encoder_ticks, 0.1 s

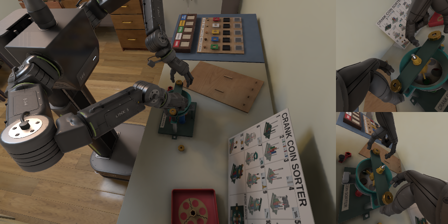R joints 108 50 -116 112 82 -39 22, 518 -126 985, 0 0 -100, 72 70 0, 58, tips 13 4 105, 20 74 105, 6 74 105, -9 34 56, -18 33 50. L joints 118 22 -127 112 63 -49 90, 519 26 984, 0 -1 -100, -97 24 0, 58, tips 13 -4 104, 20 -74 105, 6 -74 106, -8 -34 55, -18 -33 50. Torso joints 723. Base. Camera 629 -543 1556, -19 57 -80, 98 19 -10
3271,2614,731,3318,2985,1602,2302,58,13,4,105,20,74,105,6,74,105,-9,34,56,-18,33,50,3390,2296,608,3318,2761,1490,3075,58,13,-4,104,20,-74,105,6,-74,106,-8,-34,55,-18,-33,50,723,0,0,2048

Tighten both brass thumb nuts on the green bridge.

3272,2614,731,3319,2987,1601,2301,58,13,4,105,20,75,105,6,75,105,-9,33,55,-18,33,49,3390,2296,609,3319,2761,1490,3076,58,12,-4,104,20,-74,105,6,-74,106,-8,-34,56,-18,-33,50,723,0,0,2048
